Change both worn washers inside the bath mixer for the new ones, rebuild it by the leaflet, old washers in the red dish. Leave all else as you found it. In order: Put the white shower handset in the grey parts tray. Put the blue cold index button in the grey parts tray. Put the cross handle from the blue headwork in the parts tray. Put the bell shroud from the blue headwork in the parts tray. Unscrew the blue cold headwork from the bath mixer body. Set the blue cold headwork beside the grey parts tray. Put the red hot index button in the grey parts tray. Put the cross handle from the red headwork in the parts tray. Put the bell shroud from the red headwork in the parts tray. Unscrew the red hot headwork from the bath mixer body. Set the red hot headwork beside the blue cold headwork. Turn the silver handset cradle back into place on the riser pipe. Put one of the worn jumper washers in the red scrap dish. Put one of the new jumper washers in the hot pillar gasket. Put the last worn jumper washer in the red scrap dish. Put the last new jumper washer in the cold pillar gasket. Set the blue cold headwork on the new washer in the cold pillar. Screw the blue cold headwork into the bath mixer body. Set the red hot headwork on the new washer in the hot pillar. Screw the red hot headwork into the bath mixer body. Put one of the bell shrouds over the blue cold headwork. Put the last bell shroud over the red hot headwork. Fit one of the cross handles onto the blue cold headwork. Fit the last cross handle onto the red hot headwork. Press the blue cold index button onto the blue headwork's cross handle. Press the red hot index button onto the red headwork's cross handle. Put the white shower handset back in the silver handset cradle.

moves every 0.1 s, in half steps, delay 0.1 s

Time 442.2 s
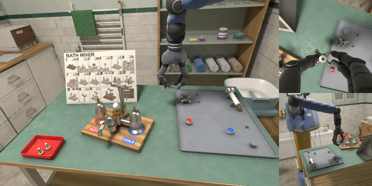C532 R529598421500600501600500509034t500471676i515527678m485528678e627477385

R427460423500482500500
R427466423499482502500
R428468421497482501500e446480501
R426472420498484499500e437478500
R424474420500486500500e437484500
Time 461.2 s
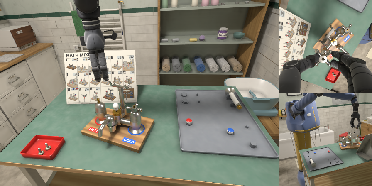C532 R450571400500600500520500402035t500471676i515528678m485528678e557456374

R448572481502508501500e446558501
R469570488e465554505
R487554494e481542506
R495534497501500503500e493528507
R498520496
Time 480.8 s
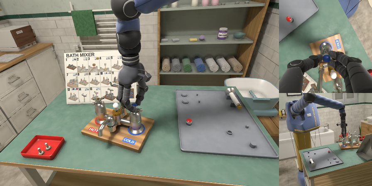C532 R485596381500600500428500430016t500480676i515518678m485518678e587471386

Rt500495500i500505500m500505500
Rt500495500i500508500m500507500
Ri500508500m500506500
Rt500498501i500507501m500503501
Ri500505501
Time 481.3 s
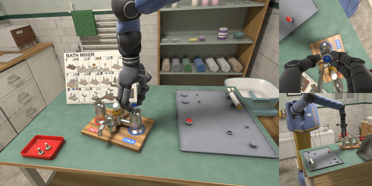C532 R486596381500600500428500430029t500474676i515525677m485526678e588471386

R498492496
R498474496m500499500
R504456498
R522454500i500498500
R545464505500498500500i500497500
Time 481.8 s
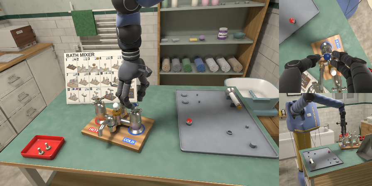C532 R486590382500600500428500430032t500473677i515529678m485526678e589468385

R574482510498496499500i500497500e576490499
R593498513498494499500e589498498
R600512513500494500500e596508498
R599522512500494500500e593518499
R597528511501492498500e587522497
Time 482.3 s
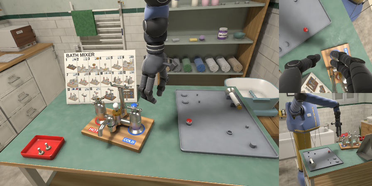C532 R509589385499600500431500427030t500473677i515526678m485526678e610466384

R594536512499492497500e586528496
R590544511498492499500e584536495
R587552511500494500500e578536493
R582560511501494498500
R572568508
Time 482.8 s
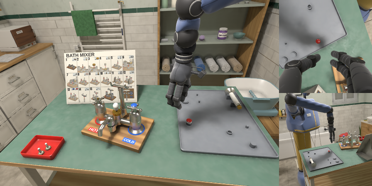C532 R534601389500600500436499423030t500473677i515526678m485526678e633473382

R554572506
R538570505
R522554500e512532504
R509536497
R501520498
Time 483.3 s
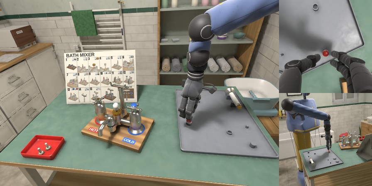C532 R546619391500600499437500422030t500473677i515526678m485526678e643484382

R501512498
hold
R499498497
hold
hold
hold
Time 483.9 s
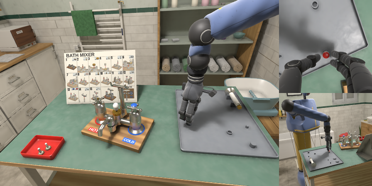C532 R546622391500600500437500422030t500473677i515526678m485526678e643486383

hold
hold
R497496498
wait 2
R499500497
R499510497
R498522499
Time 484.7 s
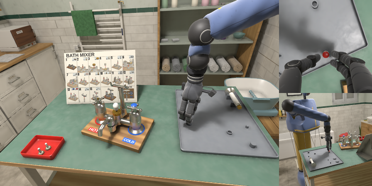C532 R546622391500600500437500422030t500473677i515526678m485526678e642486383

R498522499
R499518497
R499512497
R499506497
hold
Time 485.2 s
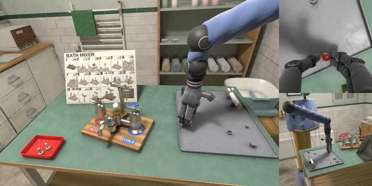C532 R546627391500600500437500422030t500473677i515526678m485526678e641490384

R499498497
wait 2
Rt500506500i500491500m500494500
Ri500489500
Rt500506500i500494500m500494500
Rt500506500i500495500m500494500
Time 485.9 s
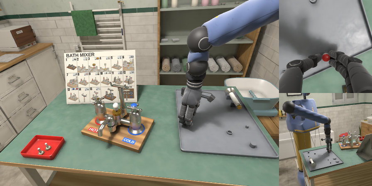C532 R546628391500600500437500422019t500478677i515518678m485521678e641490384

Rt500503499i500497499m500498499
Rt500505497i500494497m500497498
Rt500508496i500491496m500495497
Rt500510496i500491497m500494498
Rt500509497
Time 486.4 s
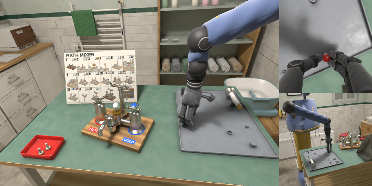C532 R546628391500600500437500422014t500480676i515517678m485517677e641490384

hold
Ri500491497
hold
R499488497
R498474496e505486496
R489454488500498500500e496472495
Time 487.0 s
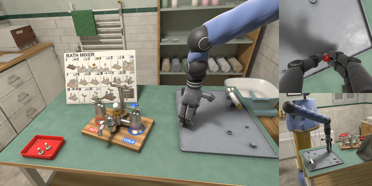C532 R546628391500600500437500422014t500481676i515517678m485517677e642490384

R472434473500496500500
R454426461500494500500i500490496
R440428453500492500500t500511496i500489496m500494498
R428434453501490498500t500512495i500488495m500493497e439458507
R421440453498488499500t500513495m500492497e425458506
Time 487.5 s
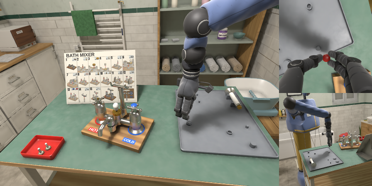C532 R537611384500600500441500419014t500481676i515517678m485517677e636480383

R417444455498486499500t500510496i500489496m500494498e425464506
R414446460500486500500t500512496i500488496m500493498e422468504
R409450466500486500500t500510496i500490496m500494498e418470502
R406452471500486500500t500508497i500491497m500496499e415474500
R403456479497486501500e415476497
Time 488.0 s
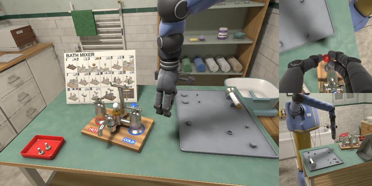C532 R515597373500600501451501413013t500481676i515517678m485517677e614469385

R400458487499484502500
R399460496500484500500
R398464503500486500500
R399468513500486500500e416484488
R399472523502486501500
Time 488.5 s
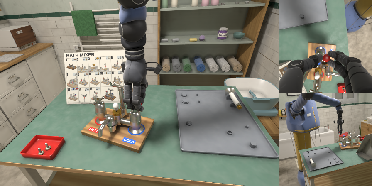C532 R487586371501600500464500407014t500481676i515517678m485517677e589462383

R401476531502486501500t500509496m500495498
R405482539502486501500t500510496i500489496m500494498
R408486548502488501500t500512495i500488495m500493497
R411494555502488501500m500492497e419508480
R416504559502490501500e419514480
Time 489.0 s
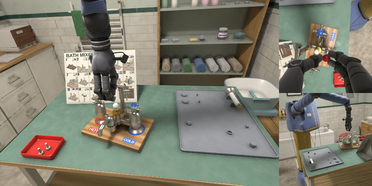C532 R461581381501600499477500403013t500481676i515517678m485517677e565461378

R423514566503494502500e422526483
R436522561e431534487
R457530548e447536492
R476530532
R489526516
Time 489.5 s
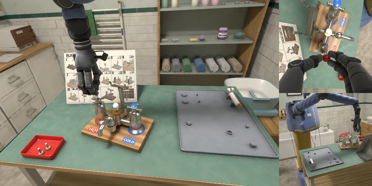C532 R442586397501600499482499402013t500481676i515517678m485517677e545466373

R495518507t500510496i500489496m500494498
R497512501t500508497i500491497m500496499
R498508499
R499504497
R499502497
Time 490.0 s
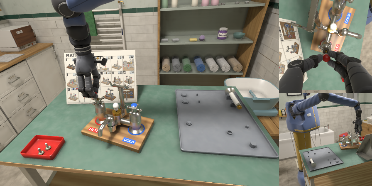C532 R440591400500600500482500402014t500481676i515517678m485517677e543470374

hold
hold
hold
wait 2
R505498496
R508500496
